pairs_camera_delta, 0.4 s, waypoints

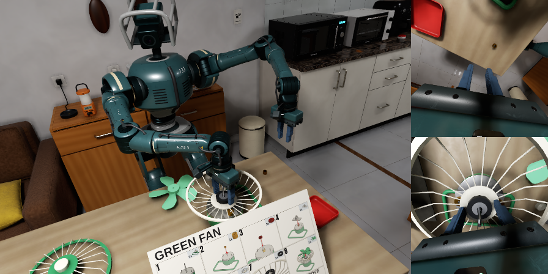R 61 198 903, 9 85 52, -63 -35 69, 63. L 306 -1 1031, 9 85 52, -61 -37 70, 28. Base. Camera 759, -9 -85 -52

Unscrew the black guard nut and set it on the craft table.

R: position x=+0 y=+0 z=+0 rotation rx=+1.2 ry=+12.2 rz=+7.4 grip=-44 | L: position x=+0 y=+0 z=+0 | base forward=+0 left=+0 turn_left=+0.0
